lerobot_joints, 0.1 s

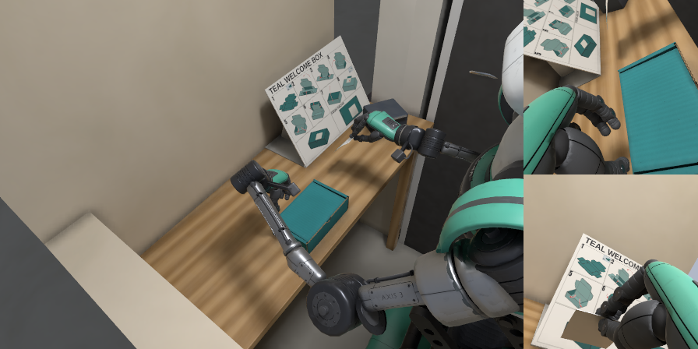R joints -27 12 -6 137 -41 -34 56, 433 -229 184, 71 -5 -70, 67 -26 70, 0, tips 14 39 124, 23 48 125, 6 52 125, -10 43 56, -22 42 51. L joints 45 19 -35 77 66 -82 -51, 524 53 126, 0 0 -100, -15 99 0, 33, tips 15 -23 124, 24 -70 125, 7 -71 125, -10 -40 66, -21 -40 60. Torso joints 330. Base. Camera 108 590 910, 47 -54 -70, -82 -55 -13
{"right_j1.pos": -27.4, "right_j2.pos": 12.1, "right_j3.pos": -6.3, "right_j4.pos": 136.5, "right_j5.pos": -41.1, "right_j6.pos": -33.7, "right_j7.pos": 56.1, "right_grip.pos": 0, "right_thumb_x.pos": 14.1, "right_thumb_y.pos": 39.1, "right_thumb_z.pos": 123.9, "right_index_x.pos": 23.1, "right_index_y.pos": 48.2, "right_index_z.pos": 124.9, "right_middle_x.pos": 6.0, "right_middle_y.pos": 51.5, "right_middle_z.pos": 124.8, "right_ring_x.pos": -10.2, "right_ring_y.pos": 42.6, "right_ring_z.pos": 55.5, "right_little_x.pos": -22.0, "right_little_y.pos": 42.1, "right_little_z.pos": 50.6, "left_j1.pos": 45.1, "left_j2.pos": 18.5, "left_j3.pos": -35.1, "left_j4.pos": 77.4, "left_j5.pos": 66.1, "left_j6.pos": -81.6, "left_j7.pos": -51.4, "left_grip.pos": 34, "left_thumb_x.pos": 15.2, "left_thumb_y.pos": -22.7, "left_thumb_z.pos": 124.4, "left_index_x.pos": 23.7, "left_index_y.pos": -70.3, "left_index_z.pos": 125.4, "left_middle_x.pos": 6.7, "left_middle_y.pos": -70.5, "left_middle_z.pos": 125.4, "left_ring_x.pos": -9.6, "left_ring_y.pos": -40.0, "left_ring_z.pos": 66.2, "left_little_x.pos": -21.0, "left_little_y.pos": -39.5, "left_little_z.pos": 59.5, "t1.pos": 330.1, "forward.pos": 0.0, "left.pos": 0.0, "turn_left.pos": 0.0}

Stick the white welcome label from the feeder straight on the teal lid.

{"right_j1.pos": -24.6, "right_j2.pos": 12.2, "right_j3.pos": -15.7, "right_j4.pos": 133.5, "right_j5.pos": -53.1, "right_j6.pos": -35.8, "right_j7.pos": 65.9, "right_grip.pos": 0, "right_thumb_x.pos": 17.5, "right_thumb_y.pos": 53.1, "right_thumb_z.pos": 118.9, "right_index_x.pos": 22.5, "right_index_y.pos": 46.0, "right_index_z.pos": 123.9, "right_middle_x.pos": 5.7, "right_middle_y.pos": 47.3, "right_middle_z.pos": 122.5, "right_ring_x.pos": -10.4, "right_ring_y.pos": 42.4, "right_ring_z.pos": 55.7, "right_little_x.pos": -21.4, "right_little_y.pos": 41.6, "right_little_z.pos": 50.9, "left_j1.pos": 45.0, "left_j2.pos": 18.5, "left_j3.pos": -35.1, "left_j4.pos": 77.2, "left_j5.pos": 66.1, "left_j6.pos": -81.5, "left_j7.pos": -51.5, "left_grip.pos": 34, "left_thumb_x.pos": 15.3, "left_thumb_y.pos": -22.6, "left_thumb_z.pos": 124.4, "left_index_x.pos": 23.6, "left_index_y.pos": -71.1, "left_index_z.pos": 125.5, "left_middle_x.pos": 6.8, "left_middle_y.pos": -70.5, "left_middle_z.pos": 125.4, "left_ring_x.pos": -9.6, "left_ring_y.pos": -40.0, "left_ring_z.pos": 66.2, "left_little_x.pos": -20.7, "left_little_y.pos": -39.5, "left_little_z.pos": 59.7, "t1.pos": 331.0, "forward.pos": 0.0, "left.pos": 0.0, "turn_left.pos": 0.0}
